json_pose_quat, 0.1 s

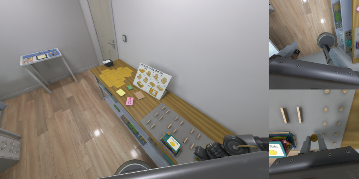R 160 -440 69, 0 0 -100, -72 -70 0, 24. L 348 467 570, 0 0 -100, 0 -100 0, 110. Base. Head -7 46. Camera 129 -11 820, 69 -9 -72, -12 -99 0
{"right": {"position": [0.160, -0.440, 0.069], "rotation": [0.001, -0.922, 0.388, 0.000], "gripper": 0.024}, "left": {"position": [0.348, 0.467, 0.570], "rotation": [0.000, -1.000, 0.000, 0.000], "gripper": 0.110}, "base": [0.000, 0.000, 0.000], "head": [-0.124, 0.802]}

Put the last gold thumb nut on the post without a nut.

{"right": {"position": [0.192, -0.401, 0.091], "rotation": [0.001, -0.969, 0.248, 0.000], "gripper": 0.020}, "left": {"position": [0.349, 0.468, 0.570]}}
